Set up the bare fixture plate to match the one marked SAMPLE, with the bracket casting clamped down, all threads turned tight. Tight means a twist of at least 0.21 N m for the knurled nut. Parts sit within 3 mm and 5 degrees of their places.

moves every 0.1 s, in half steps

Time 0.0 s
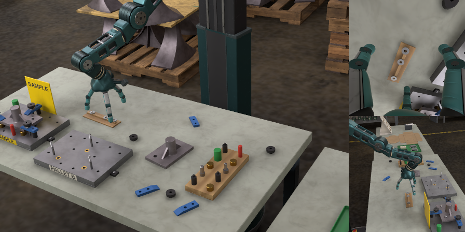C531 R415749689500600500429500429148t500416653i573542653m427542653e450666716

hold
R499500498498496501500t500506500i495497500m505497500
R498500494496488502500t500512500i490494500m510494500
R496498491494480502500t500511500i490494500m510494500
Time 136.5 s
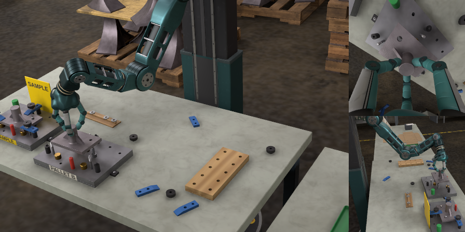C531 R394730626500600500592500460029t500477651i519511650m479512651e454701659

R500498500
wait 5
R502494502
hold
hold
hold
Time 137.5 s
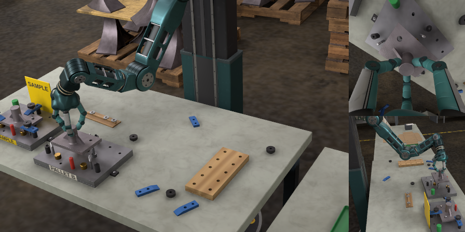C531 R394730626500600500592500460029t500477651i519511650m479512651e455701659

R502496502504502501500
R502500502506502501500
R504510501
R502520500
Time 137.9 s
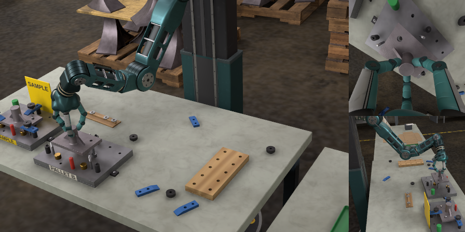C531 R394731627500600503591501459029t500477651i519511650m479512651e455701659

R502526500
R500526500
R502526502
R502522502
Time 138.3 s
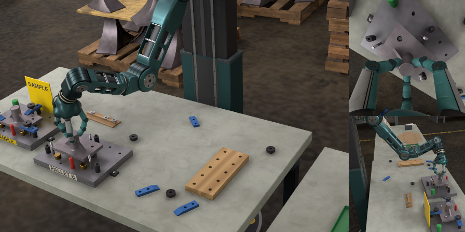C531 R394737626500600503591501459029t500477651i519511650m479512651e456702660

R502516502
R500508500
R500502500
hold
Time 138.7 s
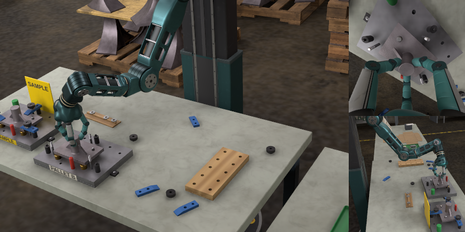C531 R394741626500600502591501459029t500477651i519511650m479512651e457703661

hold
R502498502t500513494i483490490m518489490
Rt500504498i494496497m507496497
Rt500499500i501500500m499500500
Rt500499500
Rt500499500i501501500m499501500
Rt500498500i502501500m499501500
Rt500494500i506503500m495503500
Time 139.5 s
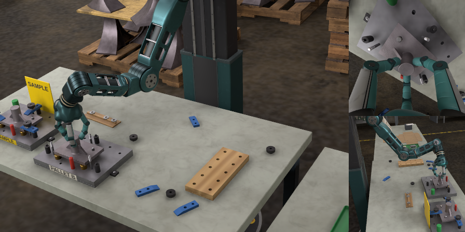C531 R395741627500600502591501459035t500474651i521512651m476514652e457703661

R500500500t500492501i507504501m494503500
Ri506504501
hold
Ri503501501
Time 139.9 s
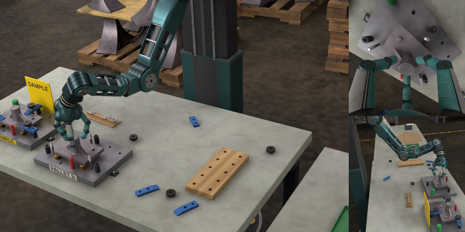C531 R395741627500600502591501459050t500467652i529517652m471517652e457703661

hold
R500496500t500499500
R500484500
R500468500498500500500
R500460500496500501500
